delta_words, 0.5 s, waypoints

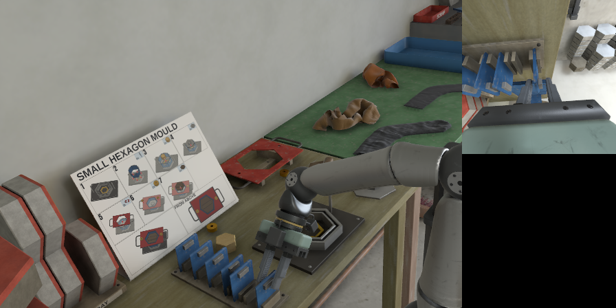R -7 783 883, -43 75 -50, 76 0 -65, 28. Base. Camera 1660, -5 46 88, 99 11 0

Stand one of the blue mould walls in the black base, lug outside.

R up 11 tipaway 0 close 28 B500500500
